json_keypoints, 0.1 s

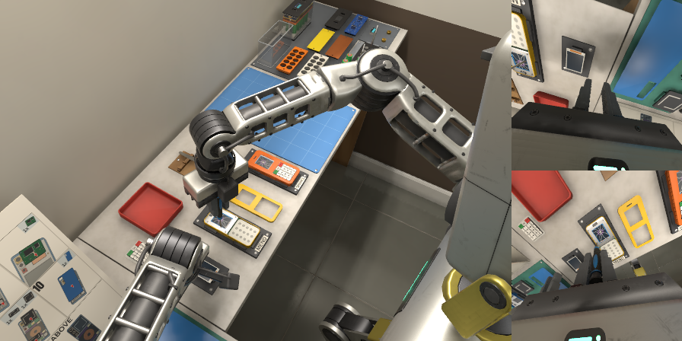R 468 33 111, 0 0 -100, -17 -99 0, 16. L 426 178 60, 20 -7 -98, -22 97 -11, 20. Base. Camera 160 307 759, 38 -48 -79, -76 -65 3
{"right": {"points": [467.4, 32.7, 230.7, 470.9, 50.3, 110.7, 464.8, 15.0, 110.7]}, "left": {"points": [402.5, 185.9, 177.9, 421.6, 197.5, 58.3, 430.4, 158.5, 62.7]}, "base": [0.0, 0.0, 0.000]}

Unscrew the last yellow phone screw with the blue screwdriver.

{"right": {"points": [462.7, 32.0, 230.1, 469.5, 39.5, 110.1, 456.9, 24.0, 110.1]}, "left": {"points": [402.5, 185.8, 178.2, 421.6, 197.4, 58.6, 430.4, 158.4, 63.0]}, "base": [-0.1, 0.0, 0.000]}
